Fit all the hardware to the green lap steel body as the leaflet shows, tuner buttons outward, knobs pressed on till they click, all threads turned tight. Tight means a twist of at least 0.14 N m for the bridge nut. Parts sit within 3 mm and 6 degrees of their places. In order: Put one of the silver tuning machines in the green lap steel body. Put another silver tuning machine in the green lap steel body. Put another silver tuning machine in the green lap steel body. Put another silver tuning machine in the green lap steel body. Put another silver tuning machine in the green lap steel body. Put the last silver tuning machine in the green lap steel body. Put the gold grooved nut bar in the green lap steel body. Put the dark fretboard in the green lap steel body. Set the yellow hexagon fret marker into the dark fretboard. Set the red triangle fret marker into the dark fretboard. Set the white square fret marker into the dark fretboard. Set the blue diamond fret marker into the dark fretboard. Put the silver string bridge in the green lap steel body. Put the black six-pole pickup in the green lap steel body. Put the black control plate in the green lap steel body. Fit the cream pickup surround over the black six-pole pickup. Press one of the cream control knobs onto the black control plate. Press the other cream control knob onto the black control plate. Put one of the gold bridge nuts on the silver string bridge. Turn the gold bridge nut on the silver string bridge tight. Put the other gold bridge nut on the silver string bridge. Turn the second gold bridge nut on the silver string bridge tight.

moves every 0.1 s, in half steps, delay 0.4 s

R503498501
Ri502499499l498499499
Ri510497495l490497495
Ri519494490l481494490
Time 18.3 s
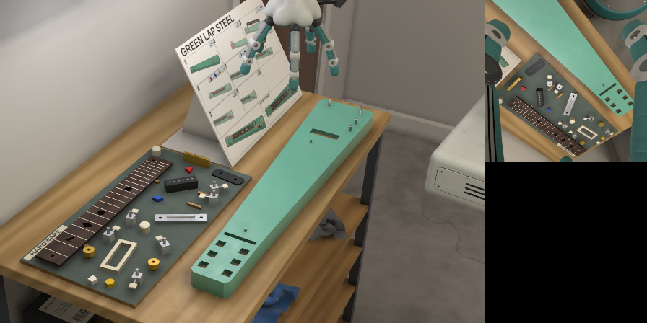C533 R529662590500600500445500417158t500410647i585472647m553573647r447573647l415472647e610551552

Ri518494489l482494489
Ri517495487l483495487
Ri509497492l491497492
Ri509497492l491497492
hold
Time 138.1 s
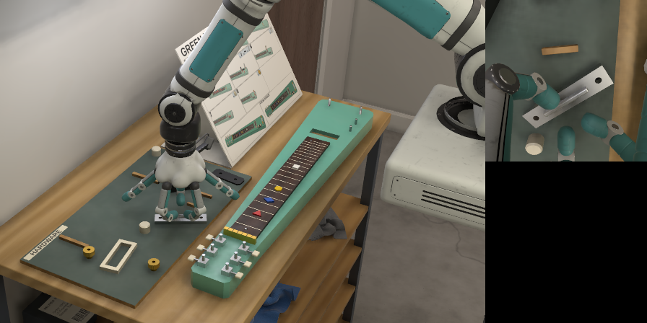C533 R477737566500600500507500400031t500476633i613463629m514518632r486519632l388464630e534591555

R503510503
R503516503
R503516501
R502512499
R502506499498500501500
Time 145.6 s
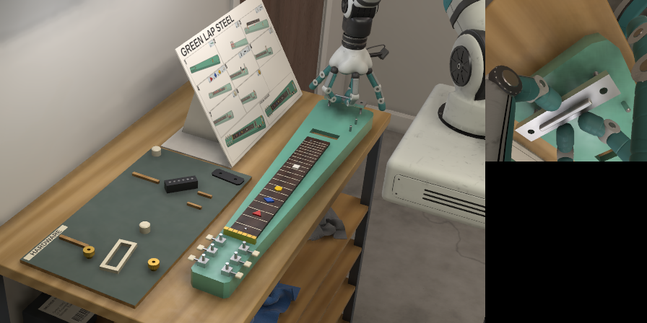C533 R574729678496600494455493411024t500479633i589471646m512515632r488515633l400467640e592591614

R501504497
R501504497
R502506499
R500506500t500509493m498494496r501493496
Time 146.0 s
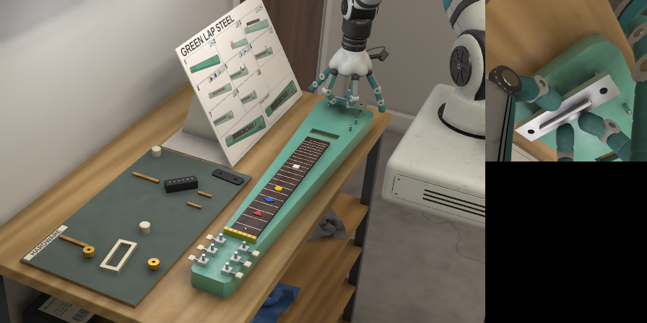C533 R574730677496600494455493411024t500479633i589471646m512515632r488515633l400467640e592591615

R499508498
R501508497
R501508497
R501506497
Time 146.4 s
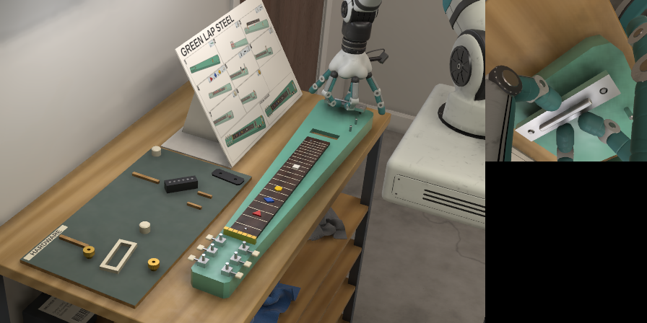C533 R574732678496600494455493411024t500479633i589471646m512515632r488515633l400467640e592593615

R501504497
hold
hold
hold
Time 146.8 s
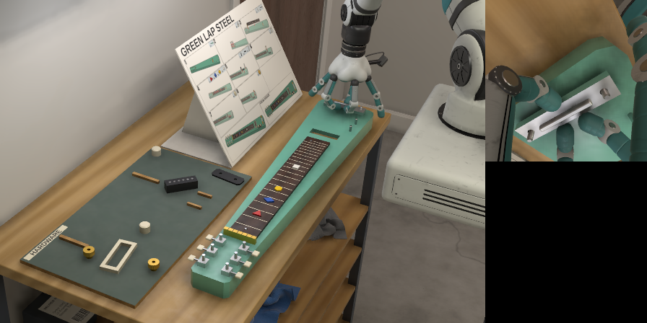C533 R574734678496600494455493411024t500479632i589471646m512516632r488515633l400467640e592594616

R501500497t500505497m499497498r501497498
Rt500500501m500499500r500499500
Rt500499500m500501500r500501500
Rm501501500r499501500
Rt500499499
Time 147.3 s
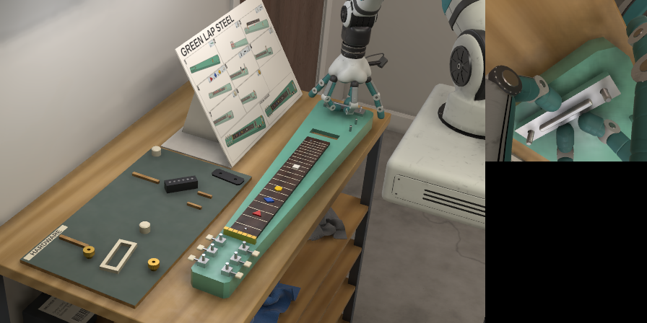C533 R574735678496600494455493411024t500479632i589471646m512516632r488515633l400467640e591595616

Rm501501500r499501500
R500496496t500499500m501501500r499501500
R497480488500504500500t500498500m502502500r498502500
R491466478498510501500t500498500
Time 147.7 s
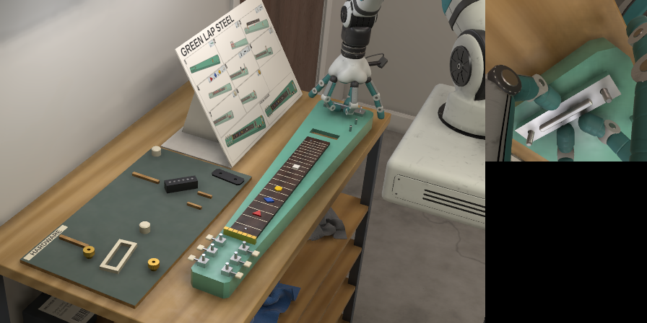C533 R574735678496600494455493411026t500478633i589471646m513516632r488516633l400467640e591595616

R479470448498526501500i502499499l499500499
R463486416500542500500i511496494m500501500r499502500l494498496
R447494394499554498500i516495490m500501500r500501500l492497494
R440496386497562499500i516495489r500501500l491497493
R434498387497566499500i511496492l493498494
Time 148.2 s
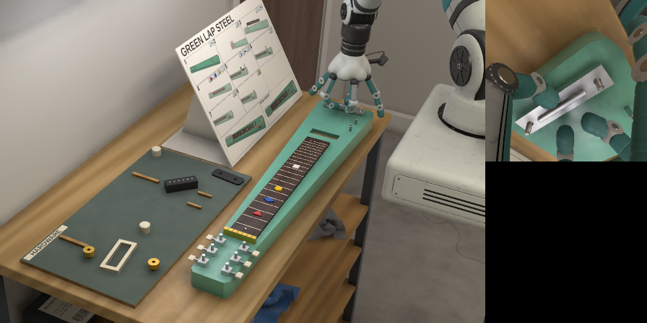C533 R573731676496600494452493413031t500476633i589471646m514518632r486518633l400467640e591592614

R429498391497566499500i508497493l495498495
R421498394497568499500i505498495l497499497
R417498398497568499500l496499496
R412498407497568499500i502499498
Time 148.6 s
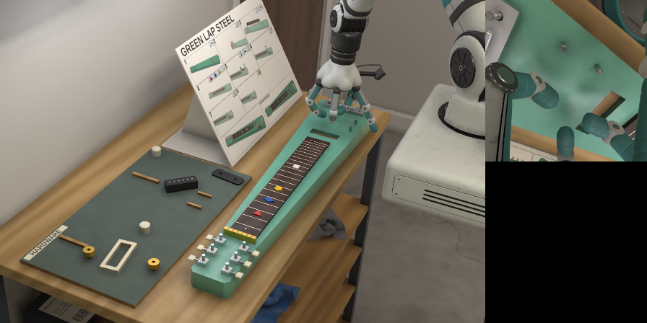C533 R563730655495600495423493436033t500475632i603467637m515519632r485519633l393465634e585582606

R408498415497568499500
R408498424497564499500
R407498432499562498500
R403498438499562498500
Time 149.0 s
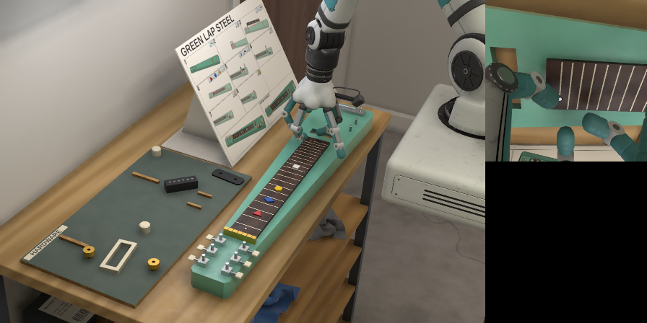C533 R546730633494600497402494481033t500475632i611464630m515519632r485519633l390464632e574576595

R400498442497562499500
R395498446497562499500
R388500449497564499500
R379498455499566498500
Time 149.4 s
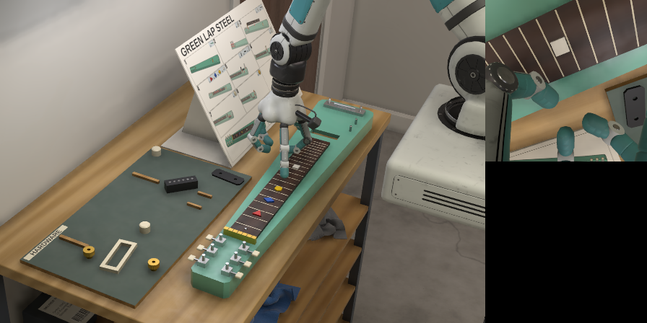C533 R526730616495600499404496529033t500475632i612463629m515519632r485519633l390464631e562576585

R377498460498566496500
R387504469498558496500
R411518478499546498500
R443526487498530501500
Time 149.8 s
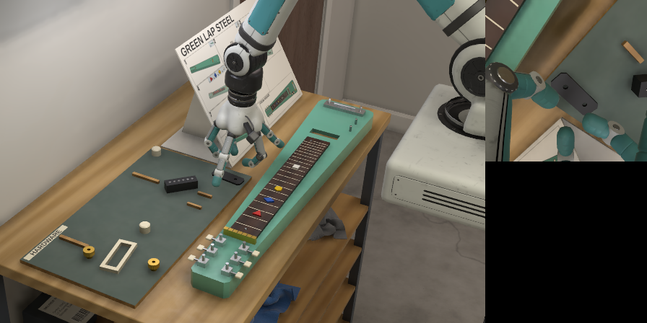C533 R503730604497600500427498568033t500475632i612463629m515519632r485519633l389464631e550580576

R477526497499514503500
R498518501
R504508500
hold
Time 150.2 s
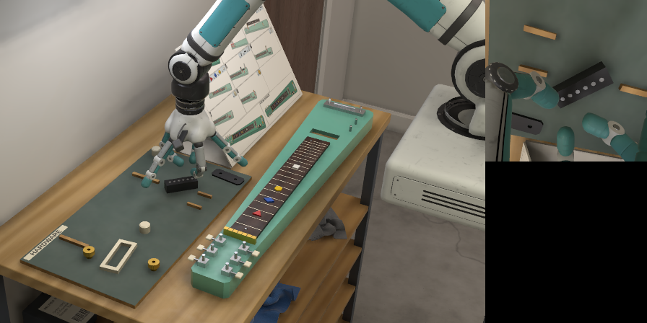C533 R481731597500600501458500591033t500475632i612463629m515519632r485519633l389464631e539591570

hold
hold
hold
hold
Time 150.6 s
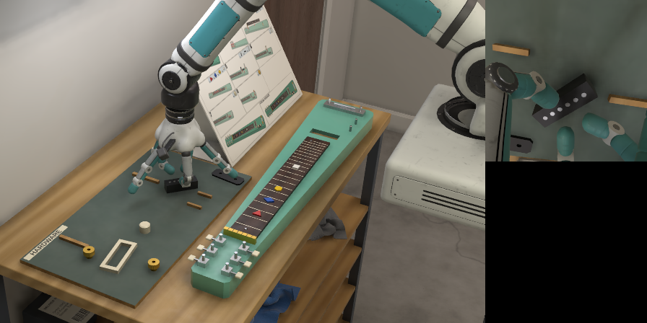C533 R475736596500600500467500595033t500475632i612463629m515519632r485519633l389464631e537595571

R504498505
hold
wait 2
R503504501
R504510500
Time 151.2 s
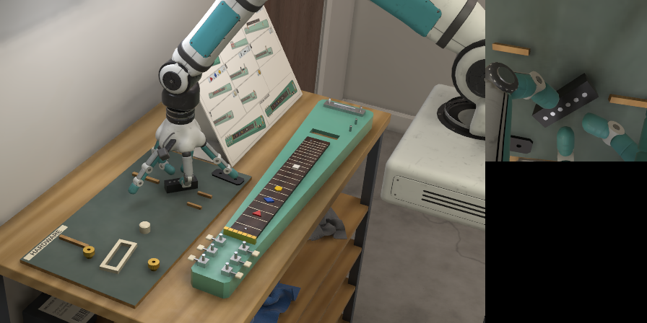C533 R475736596500600500467500594033t500475632i612463629m515519632r485519633l389464631e537595571

R504516500
R503516501
R503510501
R503504501
hold
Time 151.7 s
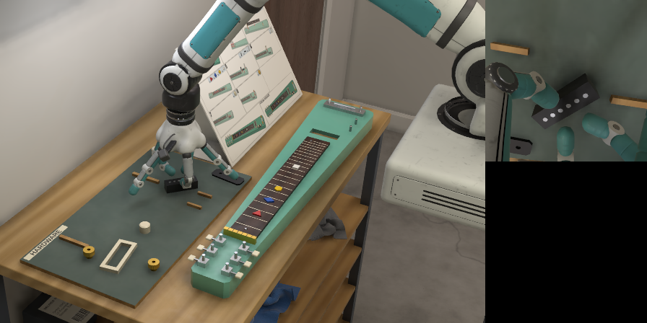C533 R476737597500600500467500594033t500475632i612463629m515519632r485519633l389464631e536596571

hold
hold
R500500500t500503500m498498500r503497500l498499498
Rt500505500m497496500r503496500
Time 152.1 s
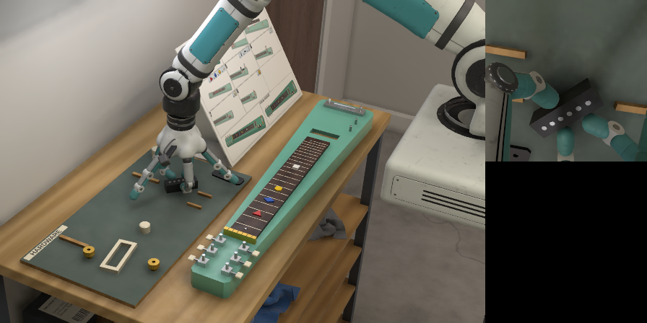C533 R476740597500600500467500594033t500475632i612463629m515519632r485519633l389464631e535598571

R502500499r503496500
Rt500504500m497496500r503496500
Rt500504500m497496500r503496500
R503498501t500501499m499499499r501499499
Rt500503497i497501503m498498497r502497497l500500499
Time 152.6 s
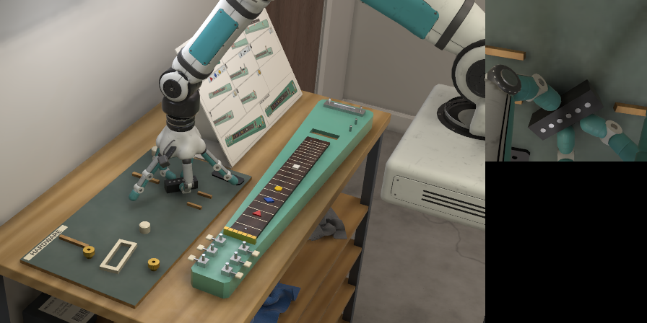C533 R476741597500600500467500594026t500479632i612463629m513517633r488517633l389464631e535599571

R503496501t500506495i494502505m497495495r503495495l503501503
R505476502t500507495i494502505r503494495l506502505
R511454506t500507496i494502505m497494497l506502505
R529436518i494502505l506502504
R552430532i494502504l505502504
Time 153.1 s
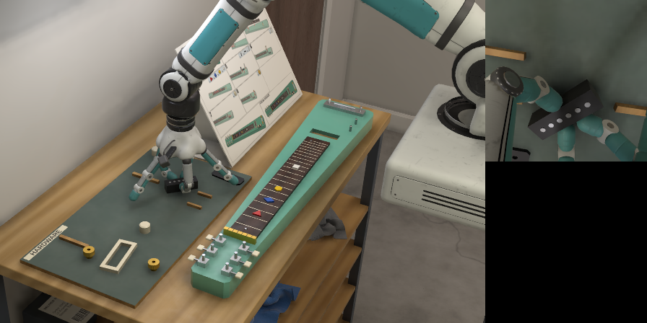C533 R476741597500600500467500594022t500480633i612463630m511515633r489515633l390464631e535599571

R581442549i494502504m498494496r503493496l504501503
R601464560i494502504l505501503
R610484567i494502504l501500501
R613494568i493502504
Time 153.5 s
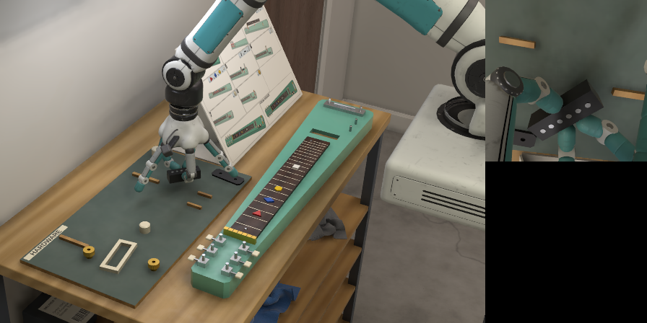C533 R478733598500600500467500594021t500481632i604466636m510515632r490515633l397466638e539592571

R613498568i494502503l501501501
R613498568501502497500i495502502m498493495r502493495l501501501
R613498568501518497500i496502502l500500499
R615498567500538500500
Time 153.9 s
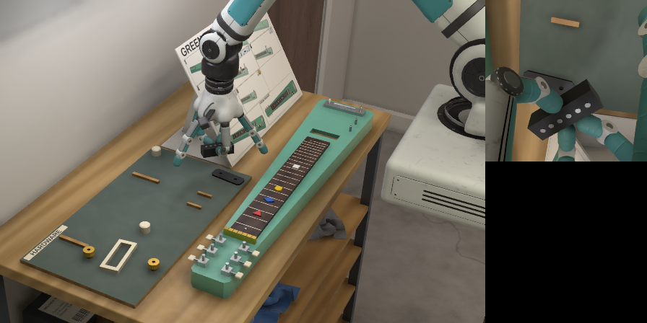C533 R495724608499600500467500594021t500481632i598468640m510515633r490515633l402468641e551581577

R615498567500556500500
R613498568502566499500
R612498566501568497500
R607500564499566498500
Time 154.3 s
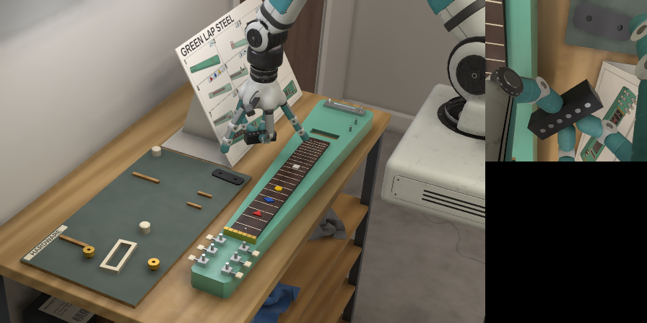C533 R521724625500600500472500596021t500481632i590471644m510515632r490515633l402468641e562576586

R587516553500554500500
R560532536502538499500
R531534517502518499500
R510526502m499493496
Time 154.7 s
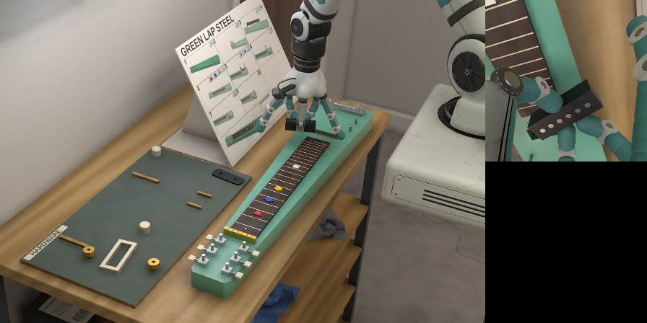C533 R546724639499600500517500599021t500481632i589471645m510515632r490515633l405469643e575575594

R501514497
hold
Rr501492496
hold
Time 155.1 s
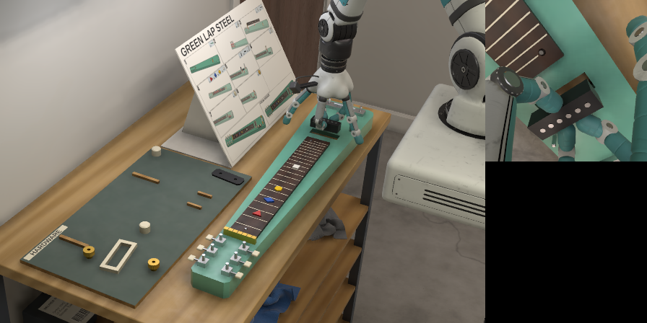C533 R559729648499600500544500590021t500481632i589471645m510515632r490515633l405469643e581579602

hold
hold
hold
R500496496m500492496r500492495
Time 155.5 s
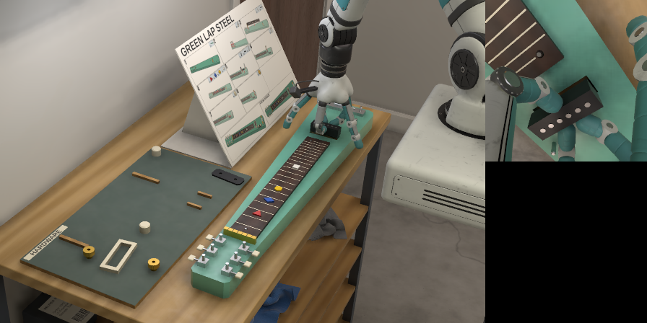C533 R559732648500600500545500589021t500481632i589471645m510515632r490515633l405469643e581580603

hold
hold
hold
R500500500502502499500
R501504502
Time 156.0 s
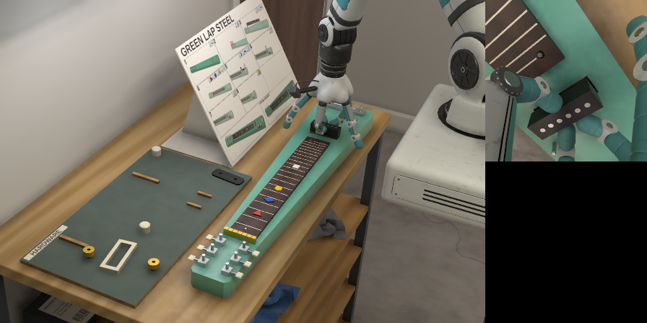C533 R559732648500600500545500590021t500481632i589471645m510515632r490515633l405469643e580580602

R500504500501502497500
R502504499
R502502499
R502502499
R502502499
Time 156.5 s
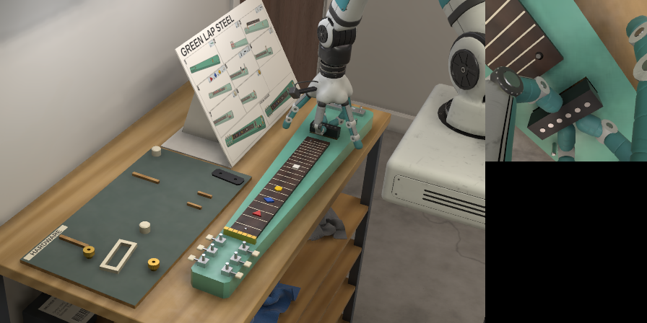C533 R559732648500600501545499589021t500480632i589471645m510515633r490515633l405469643e580580602

R501504497
R501504497
R500504500
R500502500
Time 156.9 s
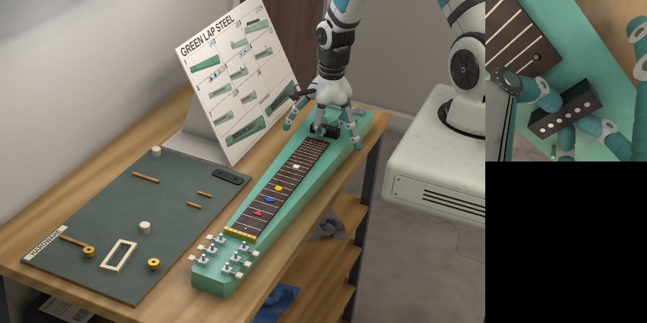C533 R559733648501600501546499589021t500480632i589471645m510514633r490514633l405469643e580581603

Rm501492496r499492496
R501498497
hold
hold
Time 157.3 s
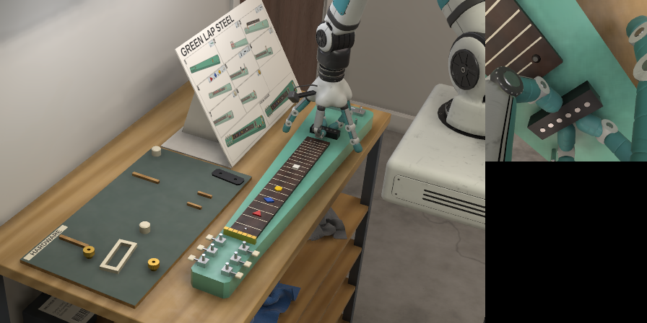C533 R559735648501600501546499589021t500480632i589471645m510514633r490514633l405469643e579582604

R502500499t500504498m500496498r500496498l498499499
Rt500500499m499500500r500499500l499500500
Rt500499500m500501500r500501500
Rm501501500r499501500
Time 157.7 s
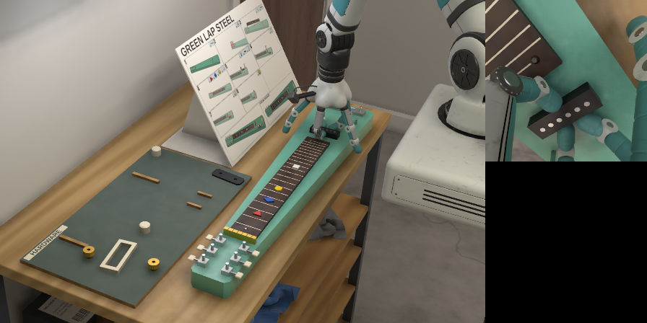C533 R559735648501600501546498589021t500480633i589471645m511514633r490514633l405469643e579582604

Rt500499500
Rt500498500i502499499m502502500r498501500l498499499
Rt500496500i504499498m503503500r497503500l496498497
hold
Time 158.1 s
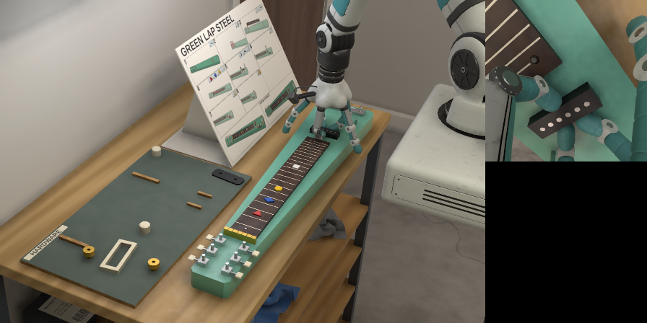C533 R559735648501600501546499589022t500479633i589471645m511514633r489514633l405469643e579582604

Rt500497500l497499498
R500490496t500497500i503499499m501502500r498503500
R499472487t500493500i510496494m503505500r497505500l492498494
R493460466500506500500t500492501i514495491m505507500r495507500l491497493
R481466432500514500500t500496500i513496491m504506500l491497493
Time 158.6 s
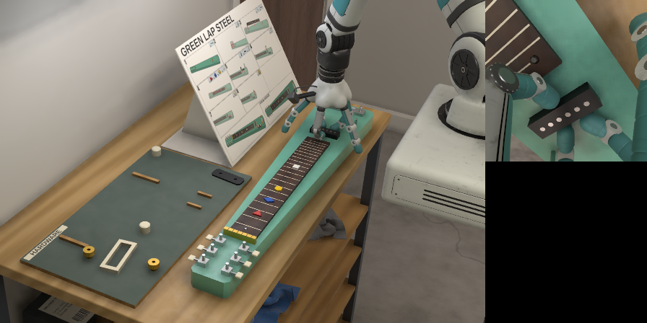C533 R559735648501600501546499589030t500475633i592471644m514518633r487518633l404468642e579582604

R465478406500518500500i510497492l491497493
R450490389501520502500i506498494
R437496385501522502500i504498496
R425498388498524501500l498499498
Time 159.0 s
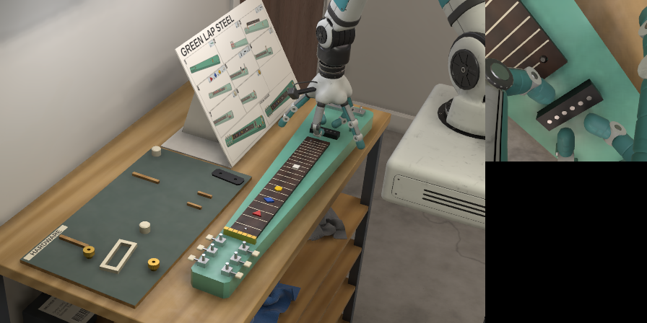C533 R558730645501600501547499588042t500469633i601467639m517522633r484522633l397466637e580578600

R414498397498526501500l497499497
R405500407498526501500
R395500420496528502500l498500498
R385498437497530503500
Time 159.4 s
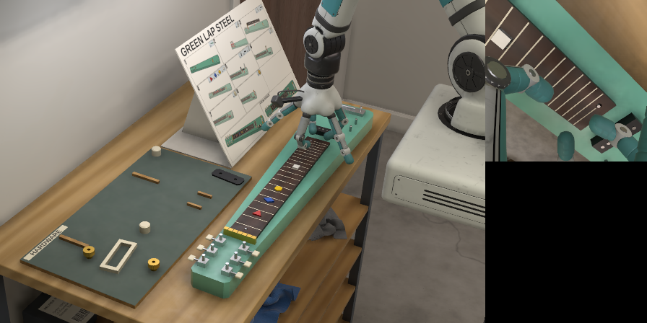C533 R548728623501600502560498580048t500468633i611464631m519525633r481526633l390464631e572572589

R382502471499528503500
R387508519498522501500l497499497
R409522553498516501500
R447540561
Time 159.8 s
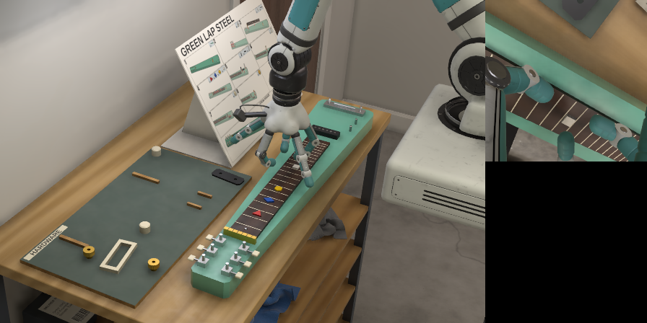C533 R528728603501600501574498567048t500468633i612463629m519526633r481526633l389464630e560572577

R480546545l498499498
R497538523
R502524506
hold
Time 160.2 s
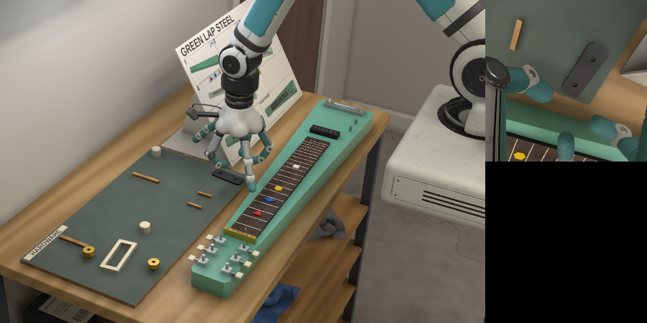C533 R504730604501600500584499553048t500468633i612463629m519526633r481526633l389464631e550581576

hold
hold
hold
hold
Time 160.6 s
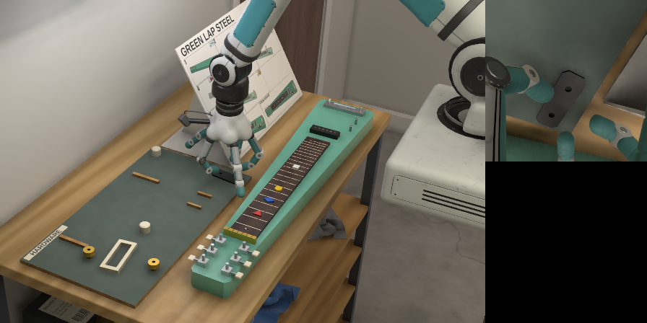C533 R501738610501600500585499553048t500468633i612463629m519526633r481526633l387463629e546589581

R503498503
hold
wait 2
R502504499
R503510501
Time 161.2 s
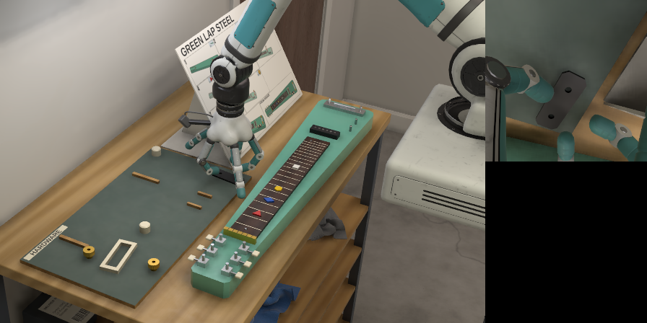C533 R501739610501600500585499553048t500468633i612463629m519526633r481526633l387463629e546589581

R503516501
R503516501
R502512499
R502506499
hold
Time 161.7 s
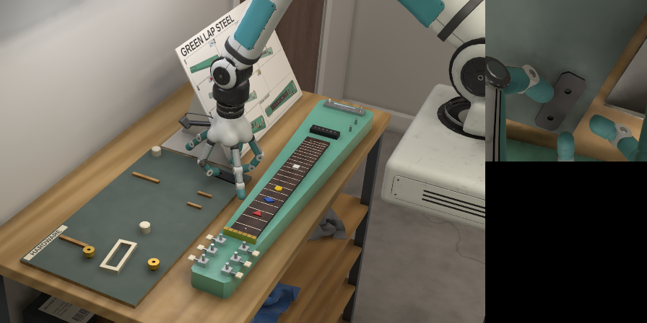C533 R501740610501600500585499553048t500468633i612463629m519526633r481526633l387463629e546590581

hold
hold
Rt500503500m498497500r502498500
R502500499t500505500m497496500r503497500
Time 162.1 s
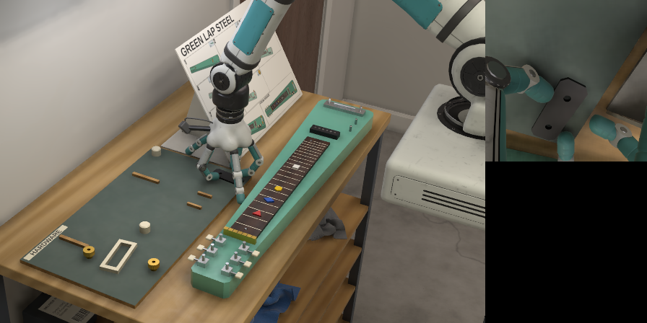C533 R501743610501600500585499553048t500468633i612463629m519526633r481526633l387463629e545592582

Rt500504500m497496500
Rm497496500r503495500
Rt500502500m497496500r503495500
Rt500505500m497496500r503495500
Rt500505500m497496500r504495500
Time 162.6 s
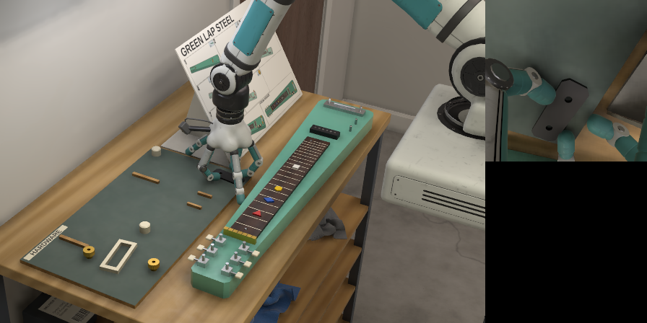C533 R501743610501600500585499553042t500471633i612463629m517523633r483524633l387463629e545592582

Rt500505500m497496500r504495500
Rt500502500m496496500r502497500
Rt500501498m499499498r501498498l501500500
Rt500503497i497501503m499497497r502497497l502501502
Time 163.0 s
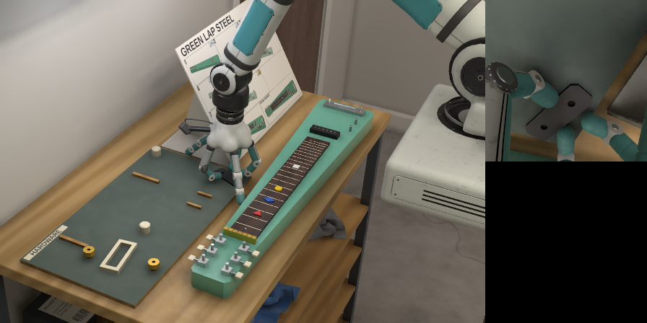C533 R501743610501600500585499553031t500475633i612463629m514518633r486519633l387463629e545592582

Rt500505496i494502505m499496496r502496496l505502505
Ri494502505l506502505
Ri494502505l507502506
Rt500505498i502500498l498499499
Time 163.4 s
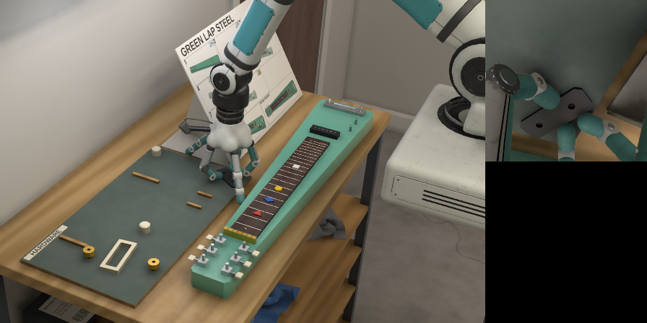C533 R501743610501600500585499553027t500477633i612463629m511517633r488517633l388464630e545592582

Ri502500498l498499499
hold
R503500501i502500498l498500499
hold
